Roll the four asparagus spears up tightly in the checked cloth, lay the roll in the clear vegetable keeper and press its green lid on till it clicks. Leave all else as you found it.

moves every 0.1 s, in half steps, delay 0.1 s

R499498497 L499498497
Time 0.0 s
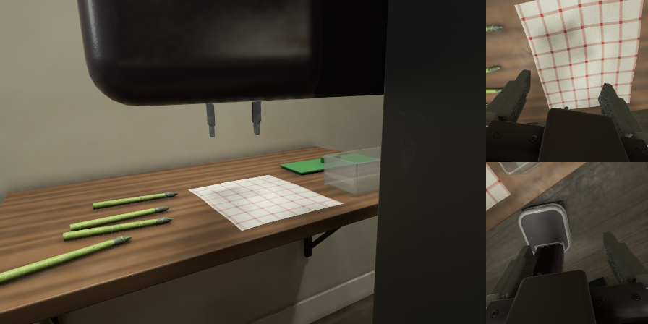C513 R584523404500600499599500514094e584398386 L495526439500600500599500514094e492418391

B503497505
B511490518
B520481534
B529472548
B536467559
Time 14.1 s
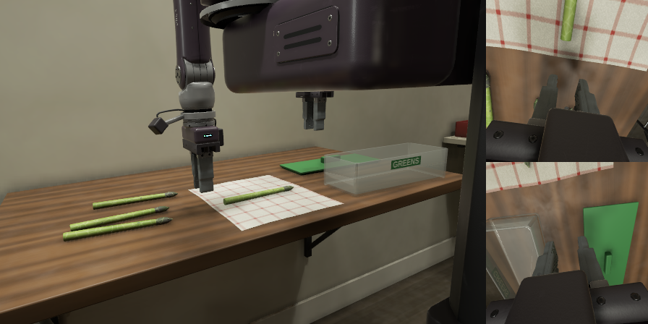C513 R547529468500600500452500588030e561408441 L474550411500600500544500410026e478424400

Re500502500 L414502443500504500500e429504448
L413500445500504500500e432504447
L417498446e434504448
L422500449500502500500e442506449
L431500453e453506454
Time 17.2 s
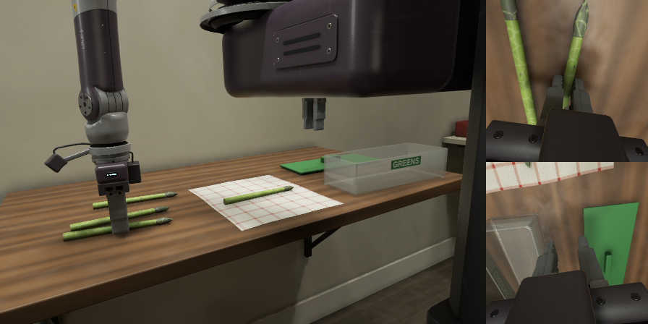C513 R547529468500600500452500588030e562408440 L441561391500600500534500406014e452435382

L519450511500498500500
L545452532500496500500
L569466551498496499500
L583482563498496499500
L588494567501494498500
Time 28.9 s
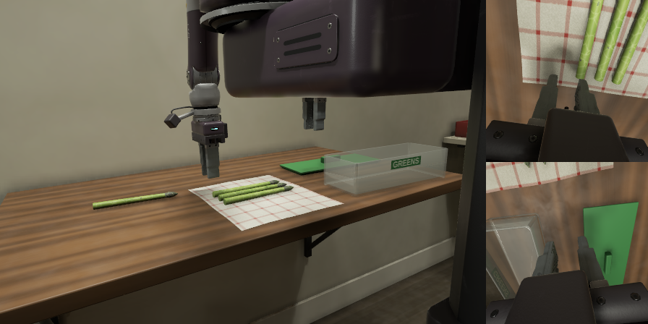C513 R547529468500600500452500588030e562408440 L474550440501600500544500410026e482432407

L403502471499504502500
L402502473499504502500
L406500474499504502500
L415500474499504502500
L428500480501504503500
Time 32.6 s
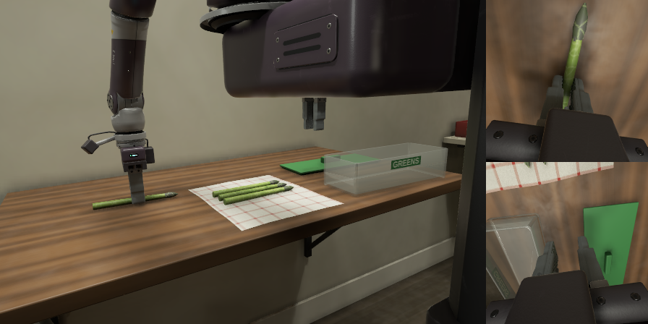C513 R547529468500600500452500588030e562408440 L437562432501600500538500408014e460447400

L503484499
L504462500
L525450507
L558452518500498500500
L582466527500496500500
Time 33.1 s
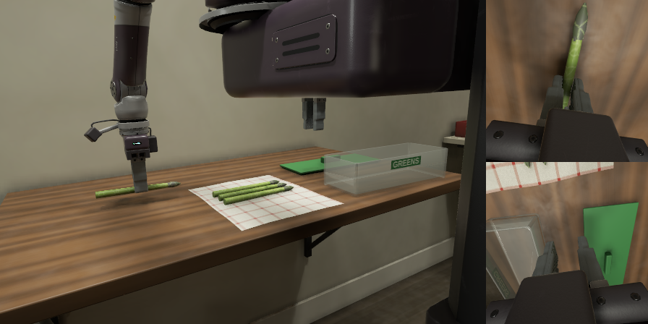C513 R547529468500600500452500588030e562408440 L445552435500600501539501408014e465438401

L595484533498494499500
L600496535498494499500
L601498533501496498500
L601498533501496498500
L601500533501494498500
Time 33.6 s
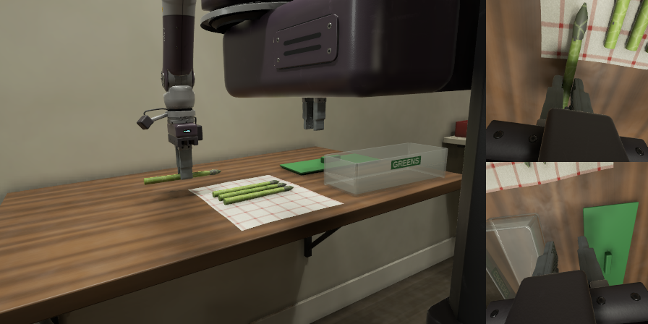C513 R547529468500600500452500588030e562408440 L469551443499600500543500410014e482434409

L603500534501494498500
L603498534501494498500
L595504533
L582514527501496498500
L558524518
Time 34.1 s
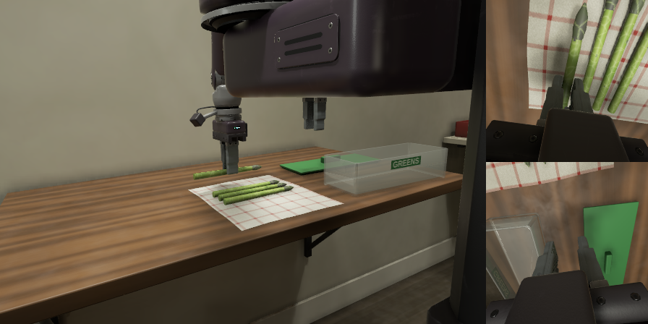C513 R547529468500600500452500588030e562408440 L495552452500600500547500412014e499437414

L525532507
L506534501
L499530497
L499518497
L499506497
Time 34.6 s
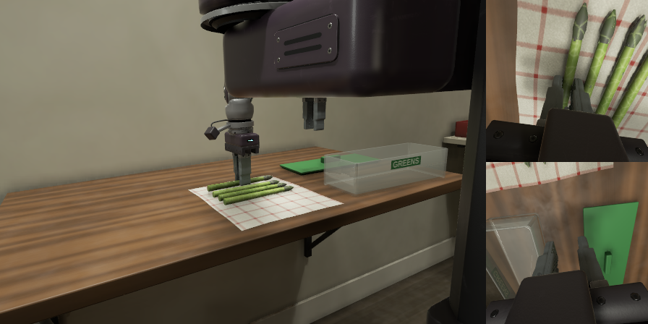C513 R547529468500600500452500588030e562408440 L498560454500600500548500412014e501445416

hold
hold
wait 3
L498498499
hold
hold
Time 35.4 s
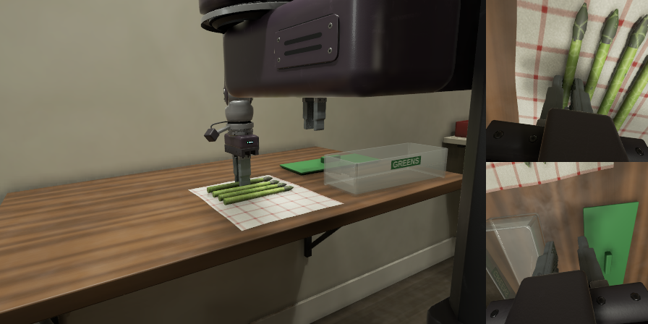C513 R547529468500600500452500588030e562408440 L498561454500600500548500412014e501445416

hold
L499498497500500500512
hold
hold
hold
R489504499 L502492496
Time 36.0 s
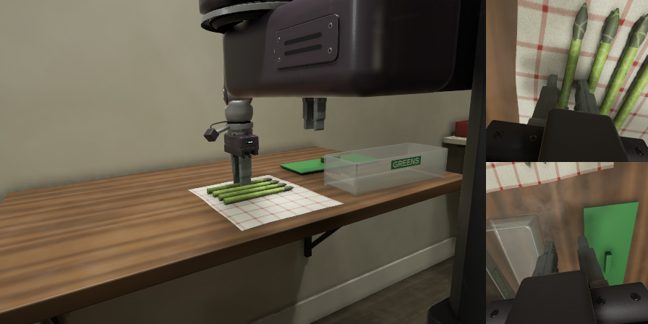C513 R547529468500600500452500588030e562408440 L498561454500600500548500412026e501445416

R474512504 L501480498
R453524507 L492466498
R433534511 L478454499
R422540512 L461460498
R418542515 L444476498
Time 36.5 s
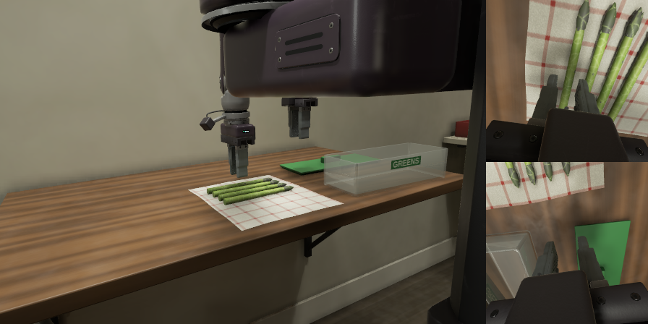C513 R533537471500600500452501588030e552418442 L493552454500600500548500412026e498438414

R416542514 L432490500
R416544514 L432496500
R428546509 L444504498
R444548498 L460514501
R460544491 L477518498
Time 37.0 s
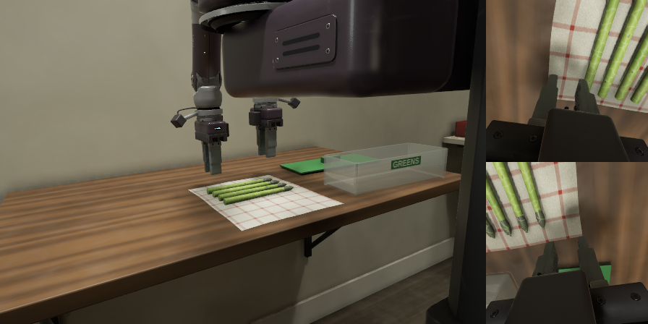C513 R513550474501600500452501588030e540435443 L477553454501600500548500412026e488440413

R476534491 L493518497
R488520492 L499514497
hold
R499500497
hold
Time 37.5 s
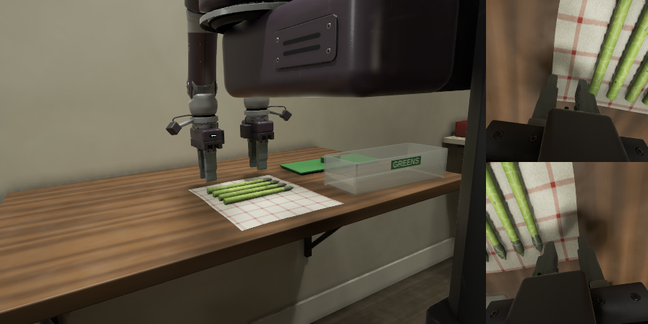C513 R509555472500600500452500588030e537441442 L476556454500600500548500412026e487443413

hold
hold
hold
L503498499
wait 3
R504504495 L502502496500500500504
R507514490 L503512495
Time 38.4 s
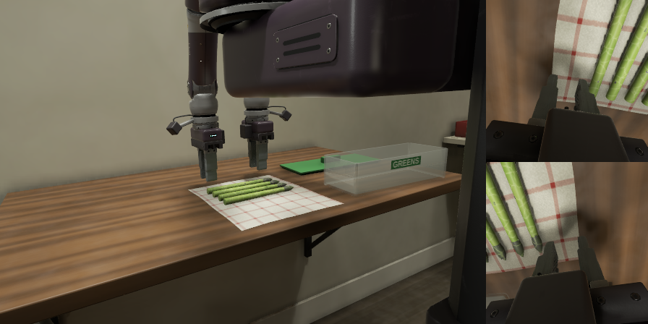C513 R509556472500600500452500588030e537441442 L476556454500600500548500412030e487443413

R505518489 L505518494
R503516493 L504522495
R502514496 L501520498
R501514498 L501518498
R501510498 L501512498
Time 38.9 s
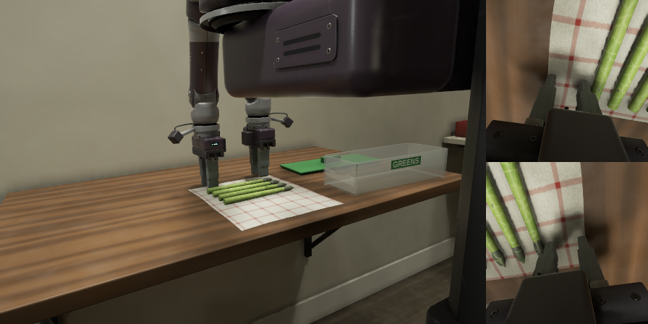C513 R510561471500600500452500588030e537444442 L477562454500600500548500412030e487448414

R501506498 L501506498
R501504498
R500504500
hold
hold
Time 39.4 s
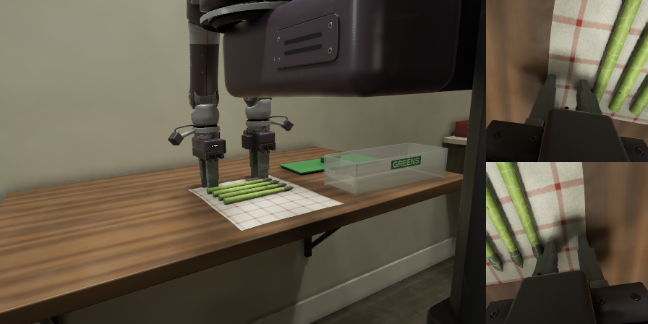C513 R510562471500600500452500588030e536446443 L477562454500600500548500412030e487448414

L502504496
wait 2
R501500498
R501502498
R501502498 L502502496
R501502498
R501502498
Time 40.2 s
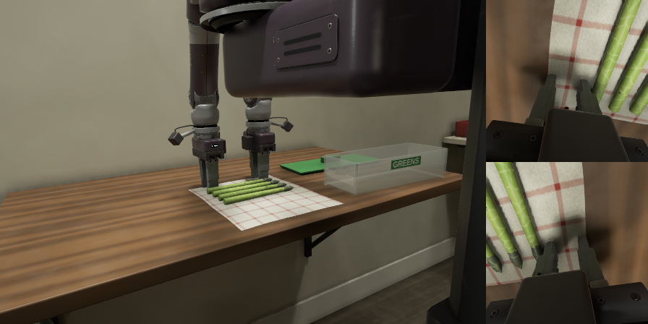C513 R510563471500600500452500588030e536447443 L477562454500600500548500412030e487448414

hold
hold
R503502499500500500495 L502502496500500500495
hold
R501502498500500500495 L501502498500500500495
hold
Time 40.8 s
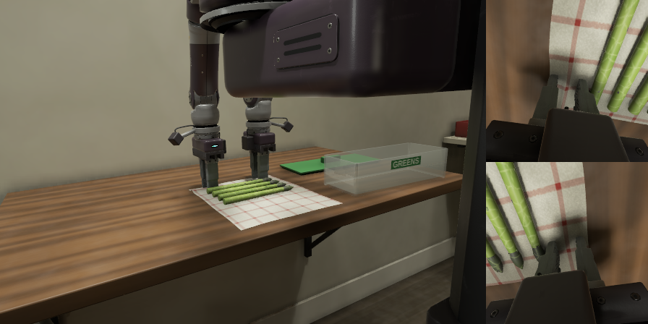C513 R510563471500600500452500588020e536447443 L477562454500600500548500412021e487448414

R500502500502500501495 L501502498500500500495
hold
R501502498500500500495 L501502498500500500495
hold
R502502501500500500497 L501502498500500500497
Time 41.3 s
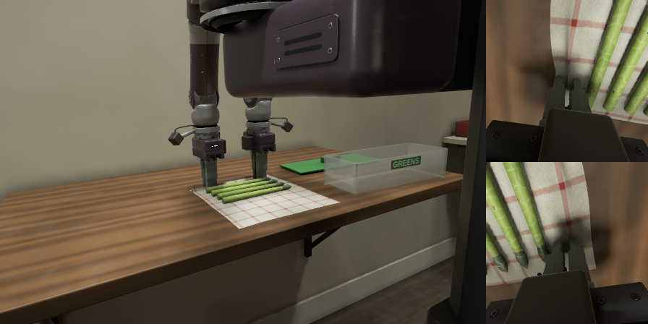C513 R510563471500600500452500588010e536447443 L477562454500600500548500412011e487448414

hold
R501502498500500500497 L501502498500500500497
hold
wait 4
R501498498 L501498498
hold
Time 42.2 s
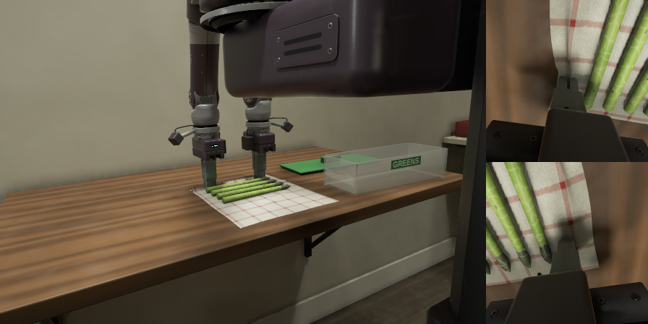C513 R510563471500600500452500588000e536447443 L477562454500600500548500412002e487448414

hold
hold
R501498498500500500530 L501498498500500500528
hold
hold
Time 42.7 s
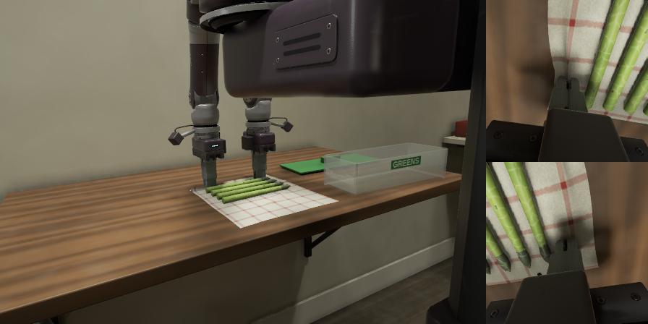C513 R510563471500600500452500588030e536447443 L477562454500600500548500412030e487448414

hold
hold
R501490498 L501490498
R501476498 L502476496
R503468497 L502470496
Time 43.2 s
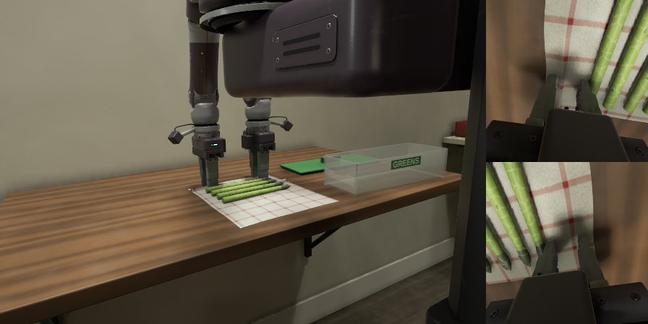C513 R510561471500600500452500588030e537445442 L477560454500600500548500412030e487446414

R503470497 L501472498
R501480498 L501482498
L501492498
hold
hold
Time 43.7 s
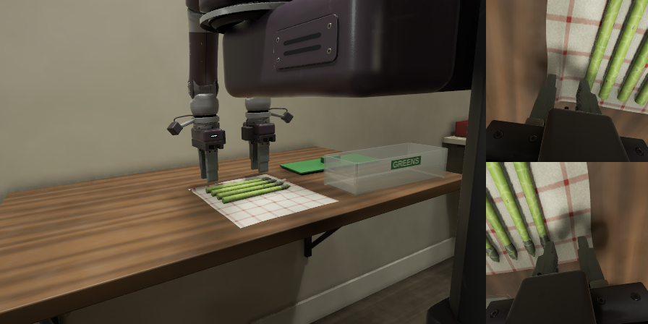C513 R510557471500600500452500588030e537441442 L477556454500600500548500412030e487443413

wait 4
R499498497
hold
R501498498
hold
R500500500 L500500500
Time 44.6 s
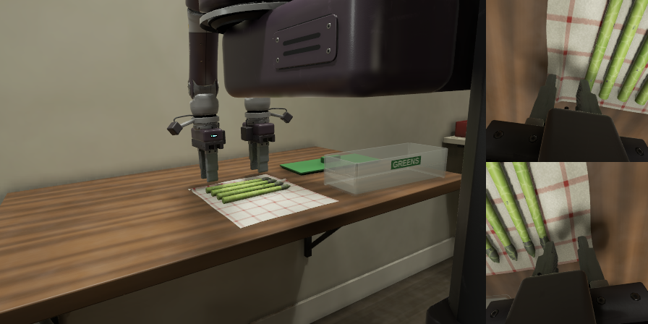C513 R510557471500600500452500588030e537441442 L477556454500600500548500412030e487443413

R496508509 L498508504
R492516516 L496518505
R495522511 L497522501
R499522502501500503500 L500522500
R501518498 L502518496
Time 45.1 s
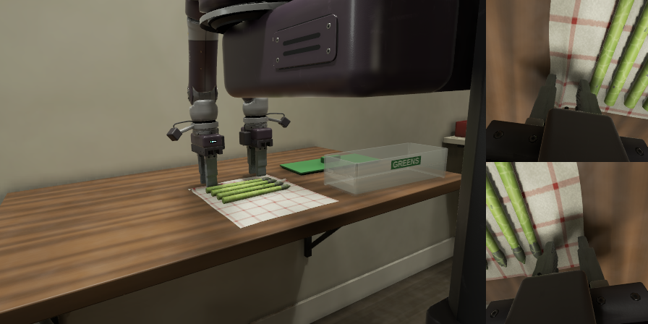C513 R509561473500600499452500588030e537447443 L476561455500600499548499412030e487448414

R502514496 L503512497
R502508496 L501508498
R501506498
R501506498 L501506498
L501504498
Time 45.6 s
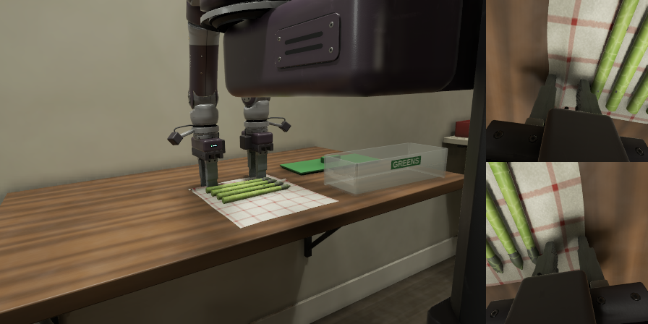C513 R509563473500600500452500588030e537449443 L476562455500600500548500412030e487449414

hold
hold
R501504498500500500495 L501504498500500500495
hold
R501504498502500501495 L501504498500500500495
hold
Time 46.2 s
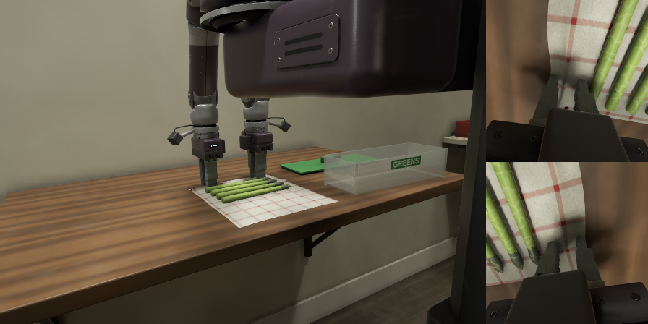C513 R509563473500600500452500588021e537449443 L476562455500600500548500412020e487449414

R501504498500500500495 L502504496500500500495
hold
R500504500502500501495 L502504496500500500495
hold
R501504498500500500497 L501504498500500500497
